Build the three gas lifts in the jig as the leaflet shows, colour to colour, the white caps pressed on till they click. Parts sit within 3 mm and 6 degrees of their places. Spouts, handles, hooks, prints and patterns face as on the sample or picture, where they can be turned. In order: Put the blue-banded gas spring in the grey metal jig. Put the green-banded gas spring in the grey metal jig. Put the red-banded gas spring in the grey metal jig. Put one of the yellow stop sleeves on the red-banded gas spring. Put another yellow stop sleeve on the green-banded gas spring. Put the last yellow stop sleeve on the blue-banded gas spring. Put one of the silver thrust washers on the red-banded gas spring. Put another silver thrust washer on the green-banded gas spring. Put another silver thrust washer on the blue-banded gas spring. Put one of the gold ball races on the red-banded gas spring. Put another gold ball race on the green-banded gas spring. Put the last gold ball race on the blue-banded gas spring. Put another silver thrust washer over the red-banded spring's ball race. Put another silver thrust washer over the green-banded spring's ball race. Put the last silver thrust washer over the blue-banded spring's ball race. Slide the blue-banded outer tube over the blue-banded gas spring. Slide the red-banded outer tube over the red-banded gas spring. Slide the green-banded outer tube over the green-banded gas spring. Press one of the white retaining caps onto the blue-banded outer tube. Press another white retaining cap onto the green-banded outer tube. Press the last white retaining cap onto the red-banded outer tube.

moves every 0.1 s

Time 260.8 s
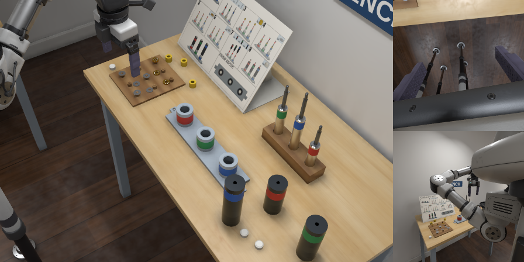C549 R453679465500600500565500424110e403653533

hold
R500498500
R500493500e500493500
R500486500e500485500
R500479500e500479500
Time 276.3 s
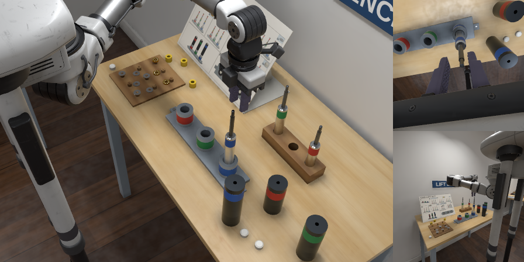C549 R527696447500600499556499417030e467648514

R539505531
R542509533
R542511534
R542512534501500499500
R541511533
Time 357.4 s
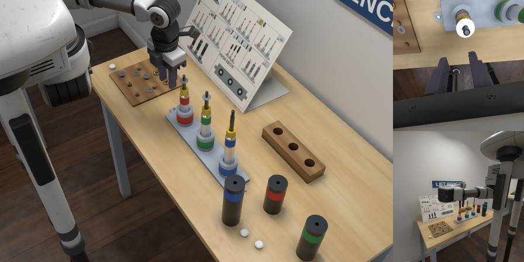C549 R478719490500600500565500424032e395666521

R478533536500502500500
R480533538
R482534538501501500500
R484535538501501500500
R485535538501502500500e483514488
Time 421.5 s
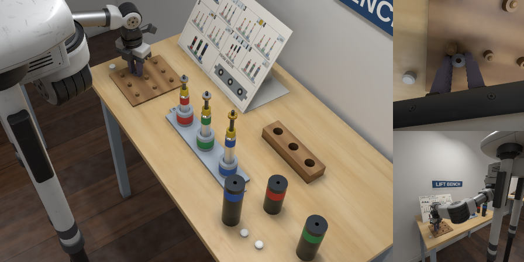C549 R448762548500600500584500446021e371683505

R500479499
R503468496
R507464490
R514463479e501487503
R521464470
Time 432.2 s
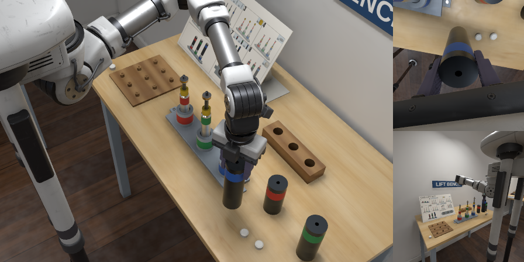C549 R523715409500600500584500446049e491643494

R499448517
R500448518
R500448518
R500448518
R500449519
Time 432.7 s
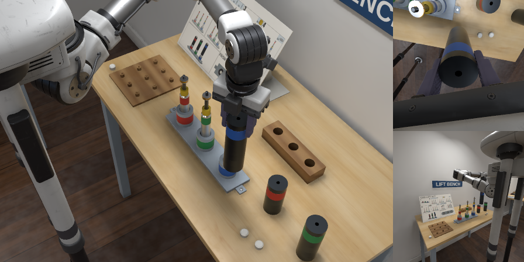C549 R522685419500600500584500446049e481632500

R500449520
R500452523
R500457526
R500471532
R500485535
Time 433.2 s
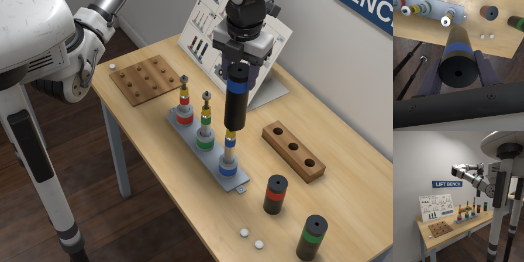C549 R522663432500600500584500446049e471626504

R501496531
R501501522
R500502511
hold
R500499500
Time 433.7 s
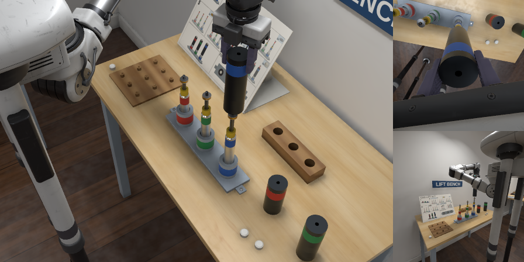C549 R522662442500600500584500446049e466629509

R500499500
R500501500
R500509500
R500518500
R499528500
R499535500
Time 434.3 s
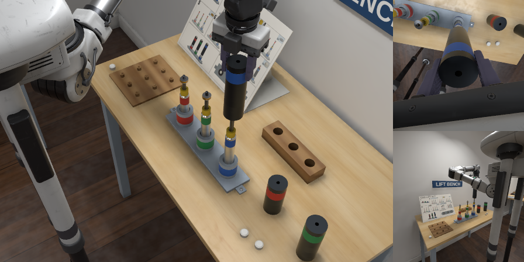C549 R522670442500600500584500446049e466632510

R500538500
R500538500
R500537500
R499537500
R499537500
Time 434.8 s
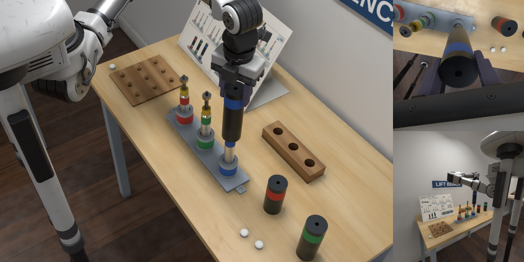C549 R522690442500600500584500446049e466642513

R500536500
R500530500
R500522499
R499511500
R500503500
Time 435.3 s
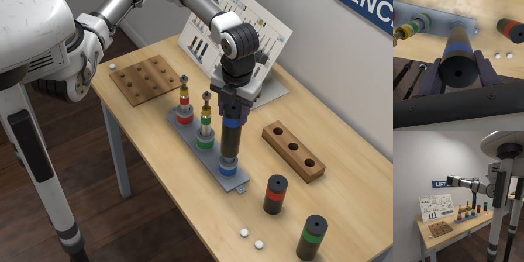C549 R522705442500600500584500446049e467648515

hold
hold
R499499500
R499501500
R500503500
R500505500
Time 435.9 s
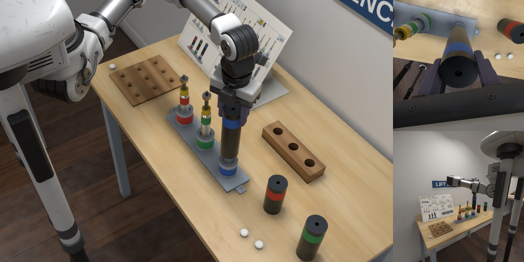C549 R522705443500600500584500446049e467649515

R500505500
R500505500
R500504500
R500504500
R500504500
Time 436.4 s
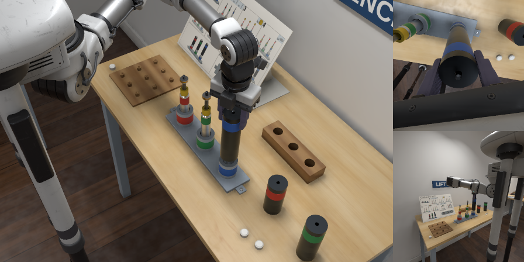C549 R522709443500600500584500446049e467650515

hold
R500499500
hold
hold
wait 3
R499500500500500500515
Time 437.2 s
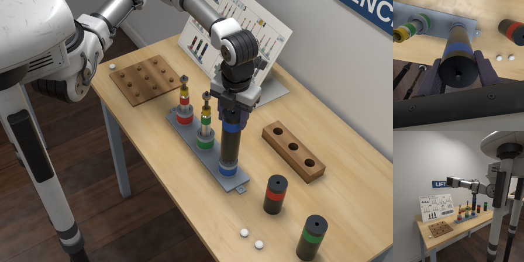C549 R522709443500600500584500446049e467650515

hold
hold
hold
hold
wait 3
R500490500
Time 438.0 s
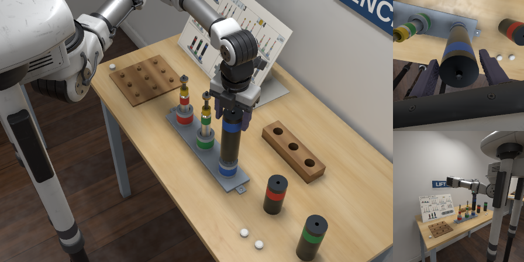C549 R522709443500600500584500446064e467650515

R500480499
R500472499
R500471496
R500478487
R500488476500500500506
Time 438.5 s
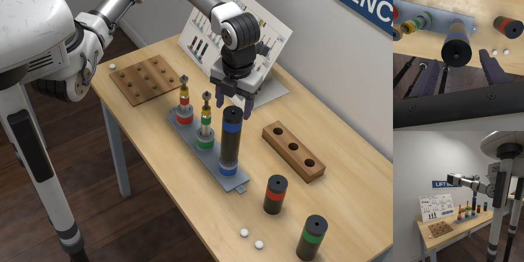C549 R522696440500600500584500446064e468644513

R503500467
R506509463
R513520467
R521528474
R528534481
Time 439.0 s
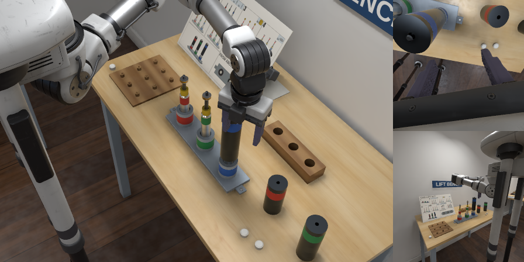C549 R527703424500600500584500446070e483645503

R531537485
R533538488
R534538489
R533536490
R529532491
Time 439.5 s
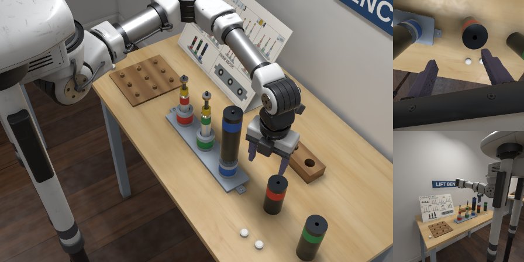C549 R544722417500600500584500446070e495655493

R522525493
R516517496
R508508498
hold
R500500500
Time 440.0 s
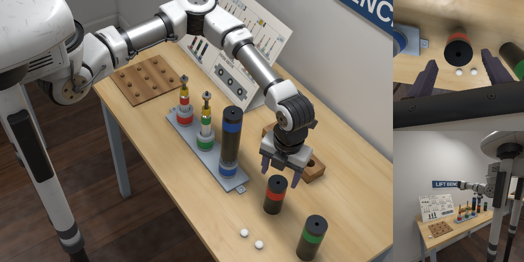C549 R551730415500600500584500446070e499659488

hold
R500501500
R500509500
R500517500
R500523500
R500525500
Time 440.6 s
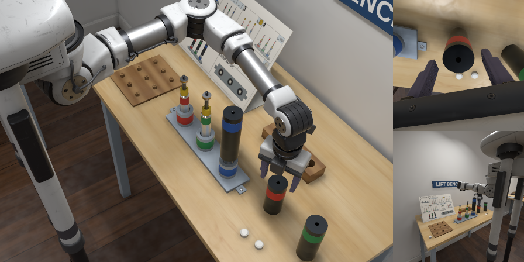C549 R551735415500600500584500446070e500662488

R500523500
R500517500
R500509500
hold
R500500500
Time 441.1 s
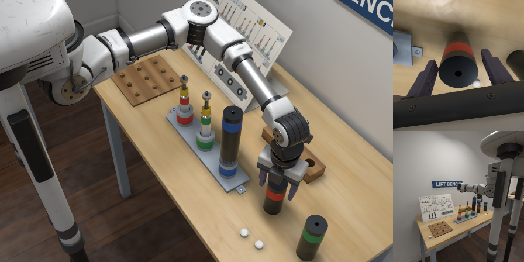C549 R551743415500600500584500446070e500666487

R500500500500500500460
R500500500500500500460
R500500500500500500460
R500500500500500500460
R500500500500500500460
R500500500500500500490
R500500500500500500490
R500500500500500500490
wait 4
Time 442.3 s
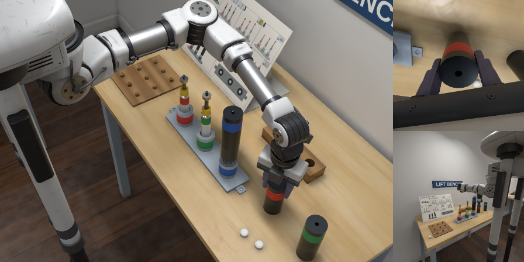C549 R551744415501600500584500446050e500666487

R500490501
R499478504
R497466513
R494460524
R493457532
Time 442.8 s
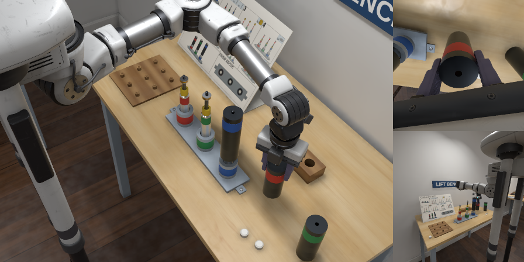C549 R549729422501600500584500446050e496659492

R491459536e475483527
R489463538e472484527
R487467540
R484470542
R481472543
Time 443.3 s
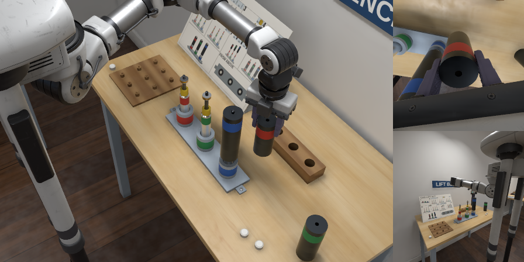C549 R543713440501600500584499446050e481650506

R477475543
R474477542
R472478542
R471478541
R469478540
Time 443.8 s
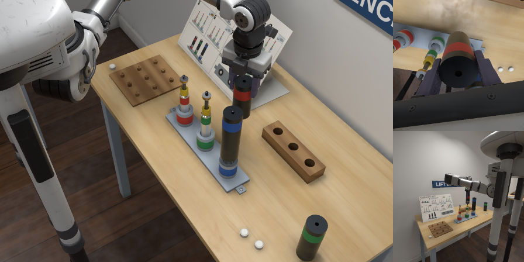C549 R528700465501600500584500446050e458645518

R468479539
R466479537
R463480535
R459482531
R456485528
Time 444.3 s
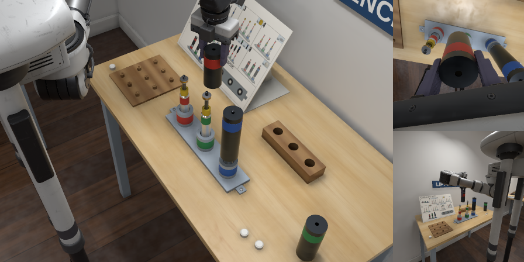C549 R508690483501600500584500446050e431643524

R456490524
R459496521
R468500516
R478501511
R489501505
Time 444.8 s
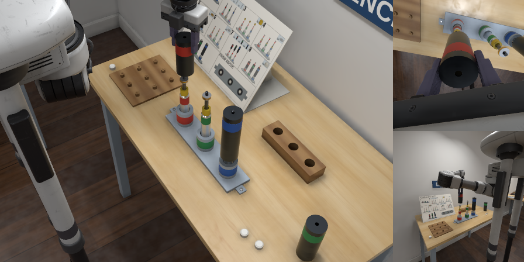C549 R492688491500600500584500446050e408646523

hold
hold
hold
R500508500
R500517500
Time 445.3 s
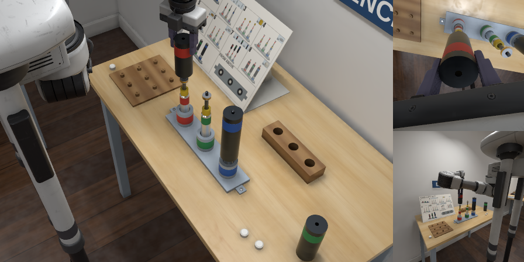C549 R491691491500600500584500446050e407647523

R500527500
R500532500
R500535500
R500535500
R500535500
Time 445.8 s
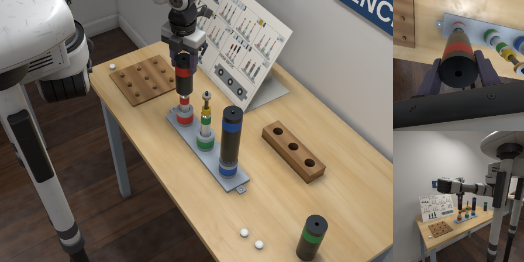C549 R491709491500600500584500446050e407655524

R500533500
R500527500
R499520500
R499510499
hold
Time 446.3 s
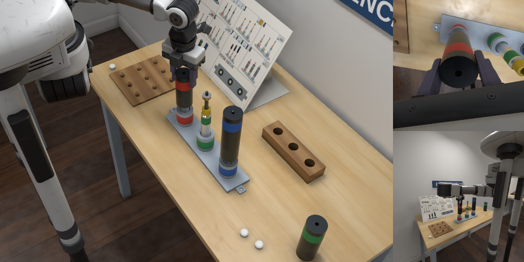C549 R491720491500600500584500446050e406662524

R500499500
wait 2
R500501500
R500504500
R500505500
R500505500
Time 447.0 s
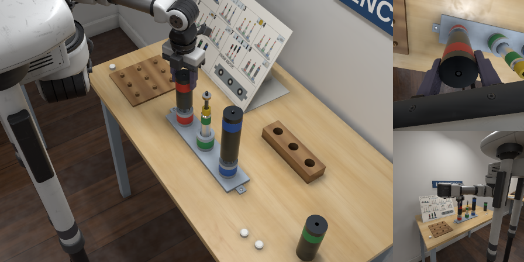C549 R491722492500600500584500446050e406662524

R500504500
R500505500
R500505500
R500505500
hold
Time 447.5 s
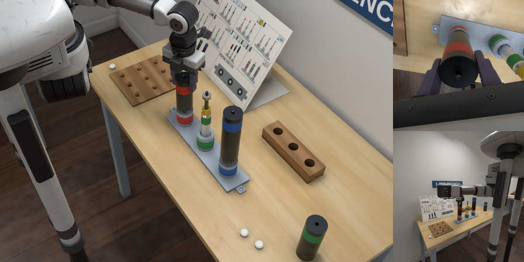C549 R491724492500600501584500446050e406664524

R500499500
hold
hold
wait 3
R500500500500500500514
hold
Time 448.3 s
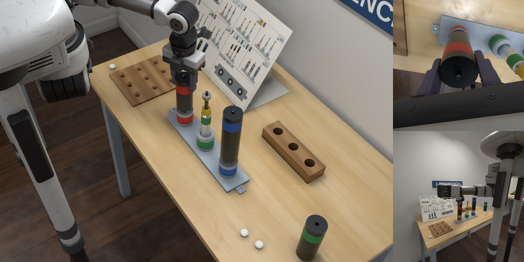C549 R491724492500600500584500446052e406663524

hold
hold
hold
hold
R500489499
R500478499
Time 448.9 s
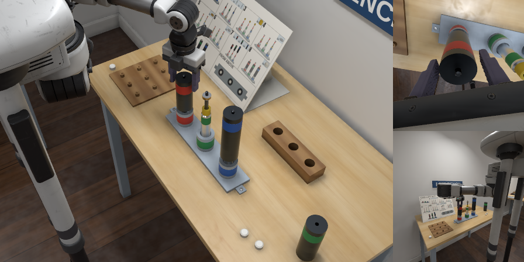C549 R491722492500600500584500446064e406663524

R501471499
R504470497
R515476491
R526485483500500500506
R535495478
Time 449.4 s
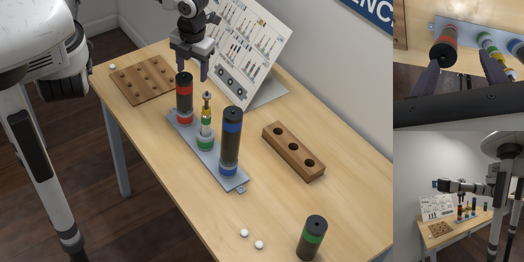C549 R498709486500600500584500446064e414655525

R539500475
R542502471
R544502468
R544503466
R543504464
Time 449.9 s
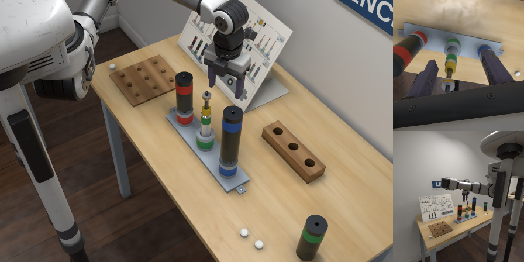C549 R521710471500600500584500446070e444653524

R540505461
R538506459
R536506458
R534506457e549506474
R532506454
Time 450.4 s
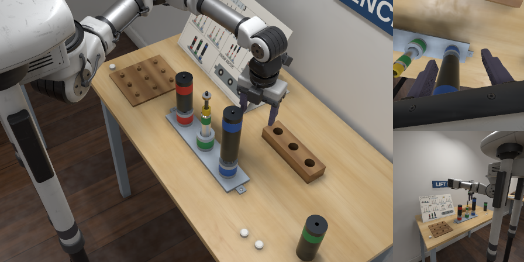C549 R539713451500600501584500446070e473654513

R529506452
R526507451
R524508450
R522508449
R520508448
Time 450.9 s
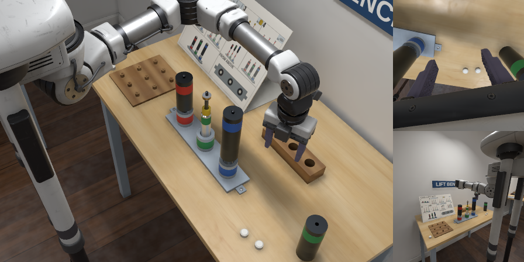C549 R552717425500600500584500446070e494656494

R519508448
R519508448
R519508448
R518509449
R517509451
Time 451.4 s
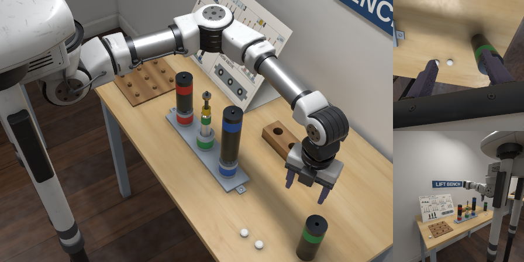C549 R563721396500600500584500446070e509659471

R516508454
R513505464
R509504476
R505502489
hold
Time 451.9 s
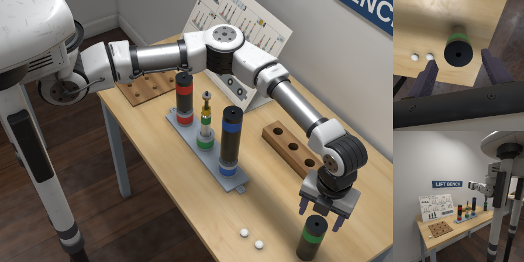C549 R569724382500600500584500446070e514661454

hold
hold
R500508500
R500517500
R500525500
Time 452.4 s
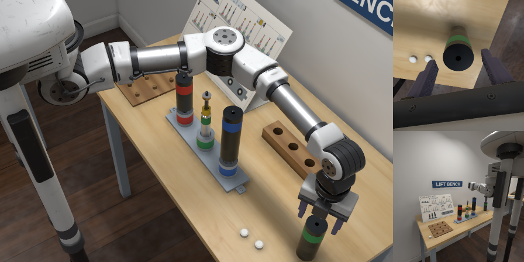C549 R569728382501600500584500446070e514662454

R500526500
R500522500
R499517500
R500509500
hold
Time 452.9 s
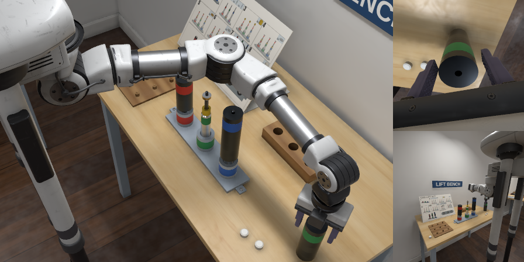C549 R568737382501600500584500446070e514667454

hold
R500500500500500500460
R500500500500500500460
R500500500500500500460
hold
R500500500500500500460
R500500500500500500460
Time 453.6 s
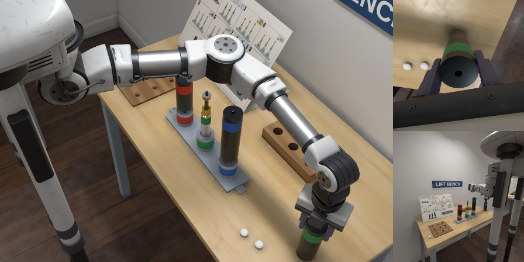C549 R569737382501600500584499446050e514667454

R500500500500500500490
R500500500500500500490
R500500500500500500490
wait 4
R500490501
R498479504
R494469515
R489465528
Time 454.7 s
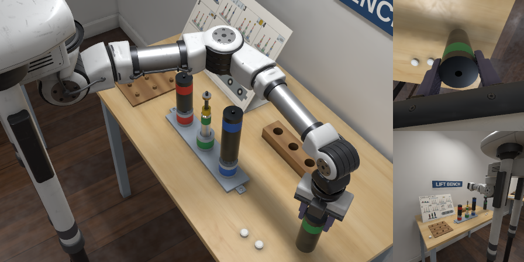C549 R567728386501600500584499446050e514663457

R485466538e488486540
R483468541e484487543
R482470543500500501500e481485543
R482470544
R482471544
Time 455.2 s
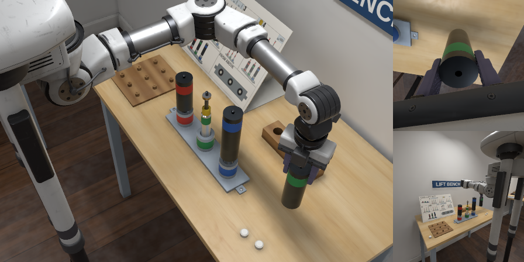C549 R558712408501600500584500446050e505655478

R482473544
R482472544
R482472544
R481472544
R481473544
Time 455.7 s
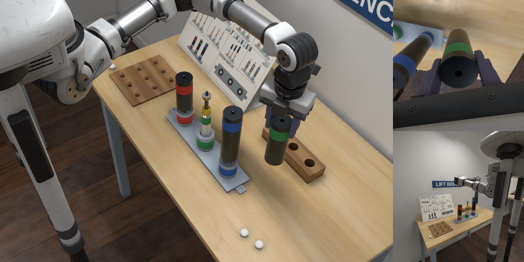C549 R548699430500600500584500446050e490648497

R480473543
R480472543
R479472542
R477472541
R472472537
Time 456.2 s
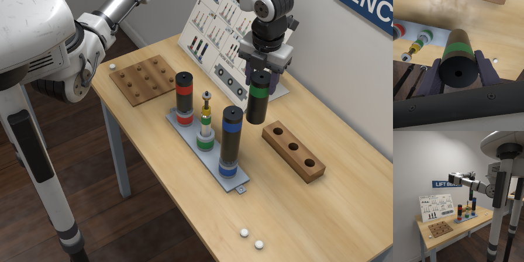C549 R536684452500600500584500446050e472643511

R467472532e455479518
R460475526e452477515
R456478521
R455486518
R458494515
